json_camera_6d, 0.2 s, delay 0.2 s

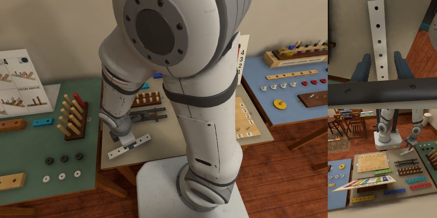R -143 133 647, 0 55 84, 49 73 -48, 42. Base. Camera 675, 0 -55 -83
{"arm": {"position": [-0.143, 0.133, 0.647], "rotation": [0.870, -0.410, 0.273, 0.493, 0.729, -0.475], "gripper": 0.042}, "base": [0.000, 0.000, 0.000]}

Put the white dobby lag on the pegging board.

{"arm": {"position": [-0.150, 0.138, 0.649], "rotation": [0.877, -0.396, 0.270, 0.480, 0.734, -0.481], "gripper": 0.042}, "base": [0.000, 0.000, 0.000]}
